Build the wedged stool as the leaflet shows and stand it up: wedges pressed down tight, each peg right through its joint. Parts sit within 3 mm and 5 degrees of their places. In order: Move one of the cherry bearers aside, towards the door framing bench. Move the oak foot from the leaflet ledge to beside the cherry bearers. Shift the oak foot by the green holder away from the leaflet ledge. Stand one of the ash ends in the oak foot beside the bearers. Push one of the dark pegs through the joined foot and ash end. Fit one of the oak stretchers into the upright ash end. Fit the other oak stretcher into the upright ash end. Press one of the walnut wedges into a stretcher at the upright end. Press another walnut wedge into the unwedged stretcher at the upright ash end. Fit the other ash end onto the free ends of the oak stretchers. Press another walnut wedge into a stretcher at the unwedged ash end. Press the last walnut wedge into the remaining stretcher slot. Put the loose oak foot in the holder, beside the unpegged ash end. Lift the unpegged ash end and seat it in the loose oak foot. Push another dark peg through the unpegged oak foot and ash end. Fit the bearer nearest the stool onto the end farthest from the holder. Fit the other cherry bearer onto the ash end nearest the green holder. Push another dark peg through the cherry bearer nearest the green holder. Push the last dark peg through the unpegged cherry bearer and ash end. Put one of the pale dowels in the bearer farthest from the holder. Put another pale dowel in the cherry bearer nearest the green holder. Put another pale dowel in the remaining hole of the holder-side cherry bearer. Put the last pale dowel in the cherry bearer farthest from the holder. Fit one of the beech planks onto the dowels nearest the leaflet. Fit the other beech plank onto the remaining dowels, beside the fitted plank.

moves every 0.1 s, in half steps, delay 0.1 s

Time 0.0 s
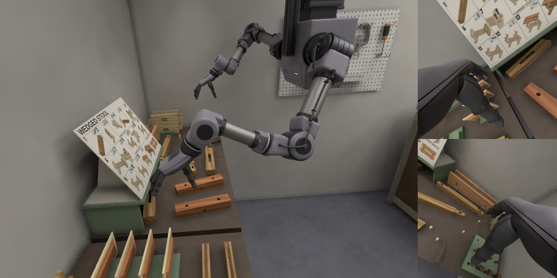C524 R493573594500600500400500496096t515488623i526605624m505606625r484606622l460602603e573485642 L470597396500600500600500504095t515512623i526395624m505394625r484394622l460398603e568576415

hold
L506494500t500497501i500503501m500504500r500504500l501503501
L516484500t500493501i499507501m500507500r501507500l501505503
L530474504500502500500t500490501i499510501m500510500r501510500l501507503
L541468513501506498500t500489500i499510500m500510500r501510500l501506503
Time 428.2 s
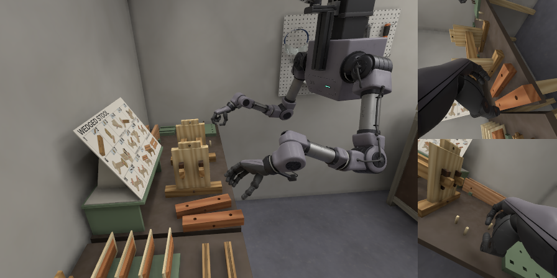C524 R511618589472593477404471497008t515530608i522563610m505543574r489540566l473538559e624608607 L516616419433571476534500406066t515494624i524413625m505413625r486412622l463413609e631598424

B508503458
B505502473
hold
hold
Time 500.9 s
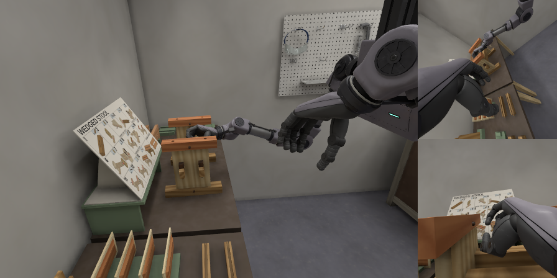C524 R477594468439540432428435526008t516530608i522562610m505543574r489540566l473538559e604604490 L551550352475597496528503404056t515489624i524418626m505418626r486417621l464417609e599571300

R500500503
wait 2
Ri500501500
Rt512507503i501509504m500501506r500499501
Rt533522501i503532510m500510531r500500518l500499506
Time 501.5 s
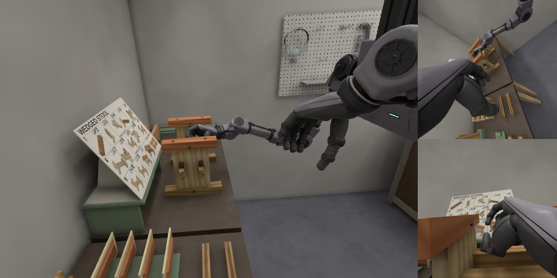C524 R477594468439540432428435526008t516530608i522563610m505543574r489540566l473538559e604604490 L551550352475597496528503404056t515489624i524418626m505418626r486417621l464417609e599571300

Rt544539490i506563499m500552551r499523546l499507528
Rt535551474i507565484m500596529r494574547l492542544
Rt506553466i505545478m500593497r491600512l484578522
Rt490537475m500553479r493577484l484575494
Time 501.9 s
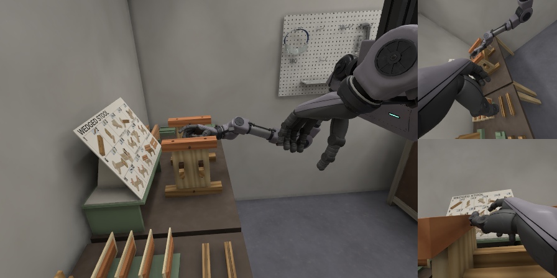C524 R477594468439540432428435526033t568576593i529632607m505617625r486588622l469561601e604604490 L551550352475597496528503404056t515489624i524418626m505418626r486417621l464417609e599571300

Rt490516489i500504496m500516488r497525487l492535487
Rt495502501i499496504m500499501r500502498l498508493
Rt496492510i499489511m500451520r503472516l502492506
Rt490485515i498482514m500403499r507423507l509457513
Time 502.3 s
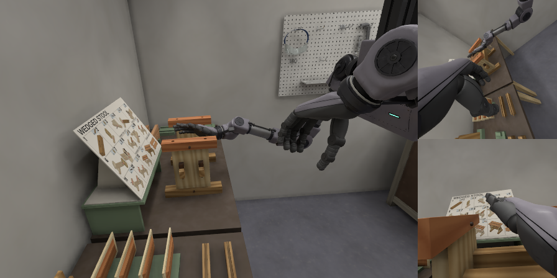C524 R477594468439540432428435526025t557601578i530637604m505645611r481635606l457616591e604604490 L551550352475597496528503404056t515489624i524418626m505418626r486417621l464417609e599571300

Rt481481514i498481513m500405456r508405467l516424490
Rt481483511i498484509m500446442r505435441l513433459
Rt488491504
Rt495496502i500498500m500499489r500499482l501495473
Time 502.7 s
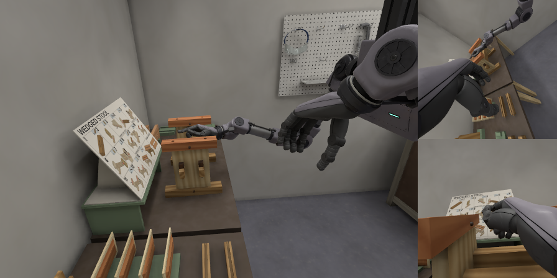C524 R477594468439540432428435526000t537580595i527612622m505539574r489536571l473536571e604604490 L551550352475597496528503404056t515489624i524418626m505418626r486417621l464417609e599571300

Rt497499500i500501499m500500494r500501494
Ri500500499m500501495r500501496l500501496
R510506501503500500500i500503498
R522512502506500500500i500503498
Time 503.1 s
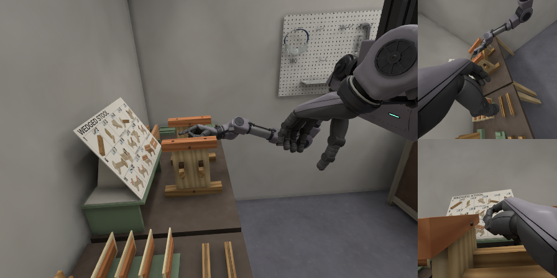C524 R477594468439541432428435525000t533578595i526607624m505540565r489538559l473536555e604604490 L551550352475597496528503404056t515489624i524418626m505418626r486417621l464417609e599571300

R544522503511500496500
R563532506515498494500
R579536506518498494500
R586534504521498494500
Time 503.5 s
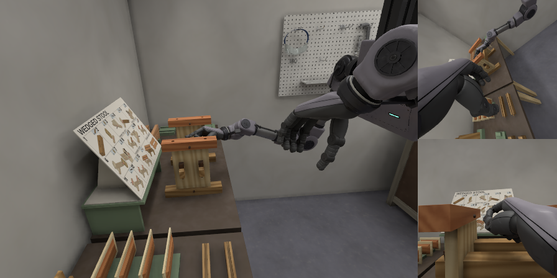C524 R488600469441549436426435519000t532578595i526606624m505540564r489538559l473536555e617608493 L551550352475597496528503404056t515489624i524418626m505418626r486417621l464417609e599571300

R590530502521496494500
R588524501519496493500
R588518501519496493500
R578512500515496494500
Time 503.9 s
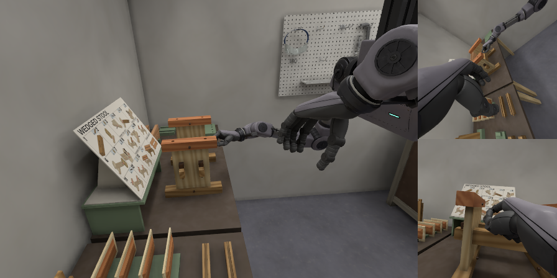C524 R508606470445561444423437508000t532578595i526606624m505540564r489538559l473536555e635609498 L551550352475597496528503404056t515489624i524418626m505418626r486417621l464417609e599571300

R557508498511498496500
R535504498507498498500
R517502499
R504500501501500498500
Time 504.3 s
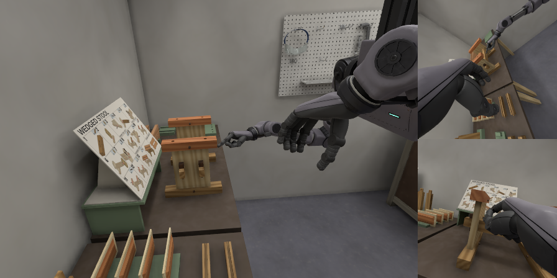C524 R519608470447567448421438502000t532578595i526606624m505540564r489538559l473536555e644608500 L551550352475597496528503404056t515489624i524418626m505418626r486417621l464417609e599571300

hold
hold
hold
hold
R500504500 L500504500
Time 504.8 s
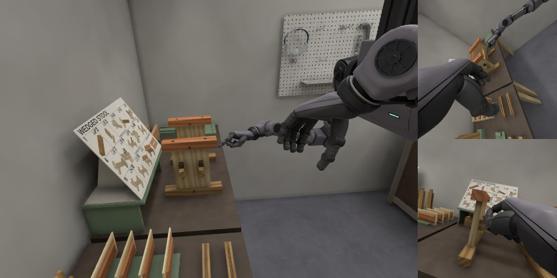C524 R520608470447567448421439502000t532578595i526606624m505540564r489538559l473536555e644608499 L551550352475597496528503404056t515489624i524418626m505418626r486417621l464417609e599571300

R500514500e500514503 L500514500e500514500
R500528500e499530502 L500528500e498528499
R500542500e499540502 L500540500e500540500
R500550500e501542498 L500550500e507546498
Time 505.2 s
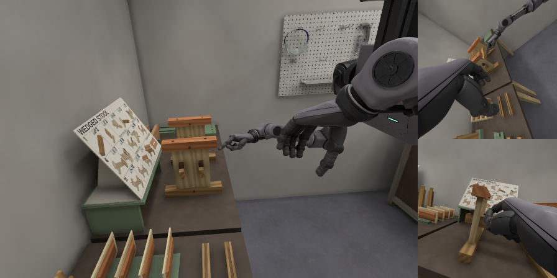C524 R520614470447567448421439502000t532578595i526606624m505540564r489538559l473536555e644614499 L551556352475597496528503404056t515489624i524418626m505418626r486417621l464417609e600577300

R500548500e501540498 L500548500e507546498
R500544500e500540500 L500542500e503542500
R500538500e499540502 L500538500e500538500
R500540500e499540502 L500542500e500540500
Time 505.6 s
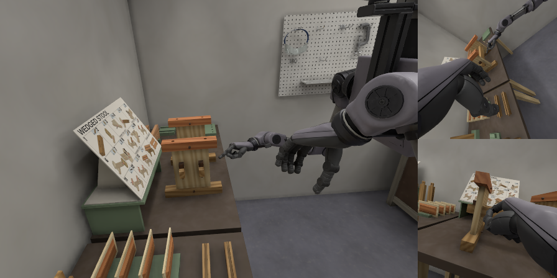C524 R520624470447567448421439502000t532578595i526606624m505540564r489538559l473536555e644623499 L551566352475597496528503404056t515489624i524418626m505418626r486417621l464417609e601587300

R500540500e499540502 L500540500e500540500
R500542500e500540500 L500542500e500542500
R500536500e499538502 L500538500e498538499
R500538500e499540502 L500538500e498538499
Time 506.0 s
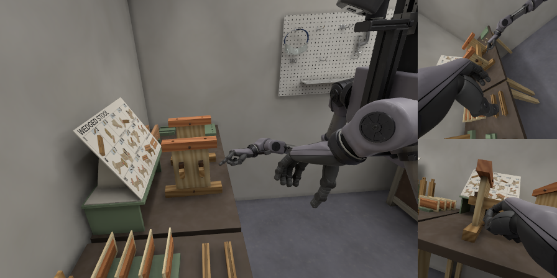C524 R520633470447567448421439502000t532578595i526606624m505540564r489538559l473536555e644632499 L551576352475597496528503404056t515489624i524418626m505418626r486417621l464417609e601596300

R500532500e497540503 L500532500e493534499
R500522500e497532503 L500520500e490526502
hold
hold
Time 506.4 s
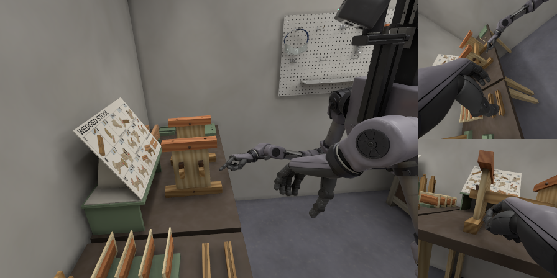C524 R520638470447567448421439502000t532578595i526606624m505540564r489538559l473536555e643638500 L551580352475597496528503404056t515489624i524418626m505418626r486417621l464417609e599601300

L500502500
hold
hold
R490504502503500500500
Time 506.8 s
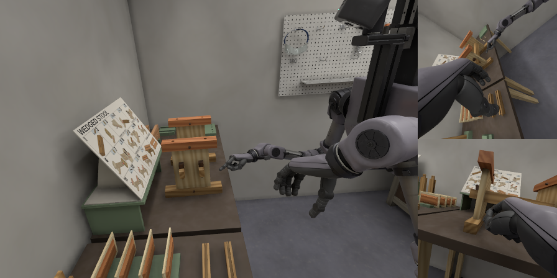C524 R520638470447567448421439502000t532578595i526606624m505540564r489538559l473536555e643638500 L551580352475597496528503404056t515489624i524418626m505418626r486417621l464417609e599601300

R475510505510500498500
R453520510518500494500
R434526513523500491500
R420528511527500489500
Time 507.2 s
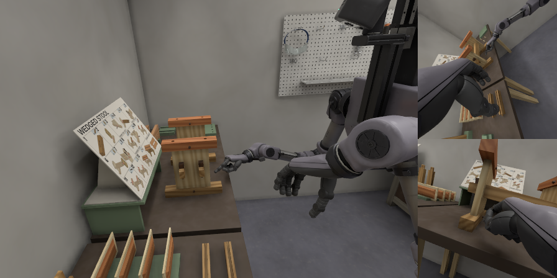C524 R510642472450575456418442494000t532578595i526606624m505540564r489538559l473536555e633639496 L551580352475597496528503404056t515489624i524418626m505418626r486417621l464417609e599601300

R415526507529498488500
R421526501526498488500
R429524498519498490500
R449520496511498493500
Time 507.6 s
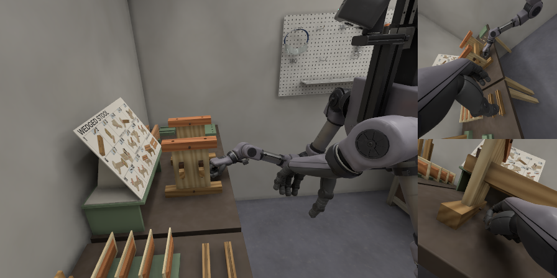C524 R493648473458585469414452483000t532578595i526606624m505540564r489538559l473536555e613638487 L551580352475597496528503404056t515489624i524418626m505418626r486417621l464417609e599601300

R469514497507500498500 L500500500
R487508497
R497502497
hold
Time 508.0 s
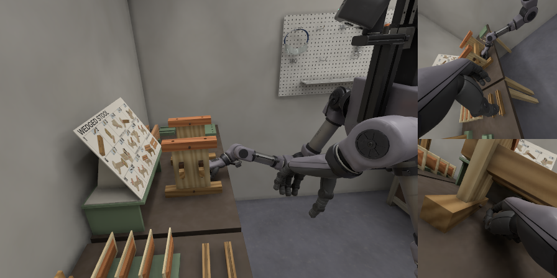C524 R489650473459587472414453482000t532578595i526606624m505540564r489538559l473536555e608637485 L551580352475597496528503404056t515489624i524418626m505418626r486417621l464417609e599601300

hold
R501498493
R500496484
R500496479
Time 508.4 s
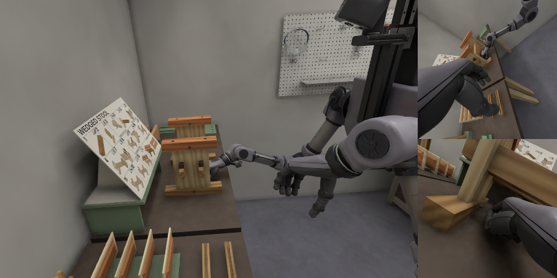C524 R489650471459587472414453482000t532578595i526606624m505540564r489538559l473536555e608637483 L551580352475597496528503404056t515489624i524418626m505418626r486417621l464417609e599601300

R500496479
R500498484
hold
R499500507
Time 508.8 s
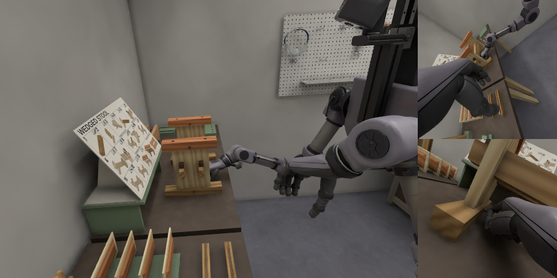C524 R489650468459587472414453482000t532578595i526606624m505540564r489538559l473536555e608637480 L551580352475597496528503404056t515489624i524418626m505418626r486417621l464417609e599601300

R499500517
R498500522
R499500520
hold
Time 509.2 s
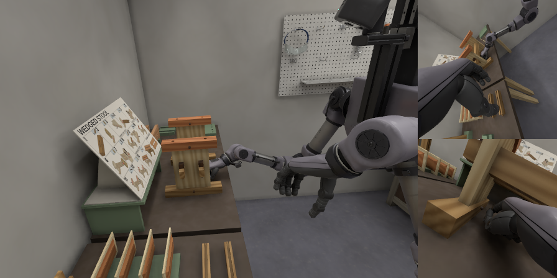C524 R489649472459587472414453482000t532578595i526606624m505540564r489538559l473536555e608637484 L551580352475597496528503404056t515489624i524418626m505418626r486417621l464417609e599601300

R500500503
hold
hold
R507500504
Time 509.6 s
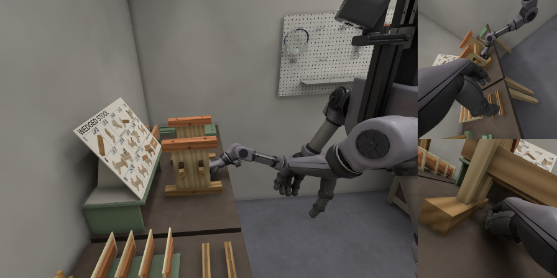C524 R489649472459587472414453482000t532578595i526606624m505540564r489538559l473536555e608637484 L551580352475597496528503404056t515489624i524418626m505418626r486417621l464417609e599601300

R516498508
R534496515
R547492521
R556486523
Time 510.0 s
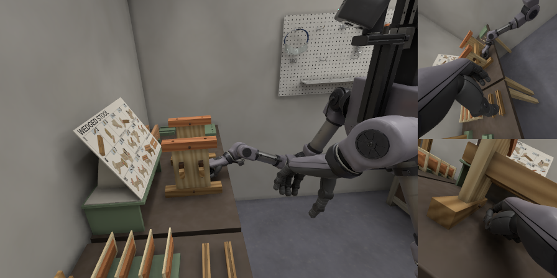C524 R495648476459587472414453482000t532578595i526606624m505540564r489538559l473536555e614638489 L551580352475597496528503404056t515489624i524418626m505418626r486417621l464417609e600601300

R562478526
R566470524
R567462522
R564458520
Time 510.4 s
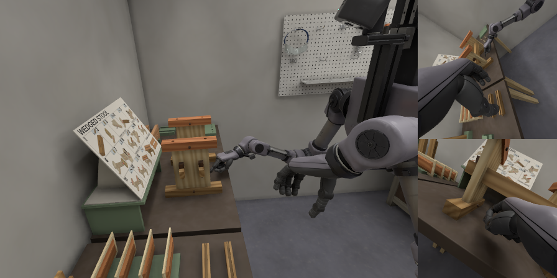C524 R510642481458587472414453482000t532578595i526606624m505540564r489538559l473536555e628637501 L551580352475597496528503404056t515489624i524418626m505418626r486417621l464417609e600601300

R560460519
R547470513
R530480507
R512492502
